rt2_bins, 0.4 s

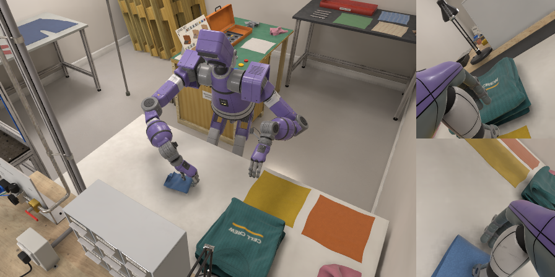R 534 5 834, 1 -7 -100, -9 99 -7, 35, tips 15 22 124, 21 72 125, 4 72 125, -12 72 121. L 470 318 962, 34 0 -94, -94 0 -34, 34, tips 14 -23 124, 21 -72 126, 4 -71 126, -13 -72 122. Base. Camera 1461 535 2067, -68 -31 -67, -40 92 -2

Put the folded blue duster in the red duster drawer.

0 128 128 113 128 128 128 162 128 128 128 128 128 128 128 128 128 128 128 128 128 128 128 128 128 128 165 128 128 128 128 128 128 128 128 128 128 128 128 128 128 128
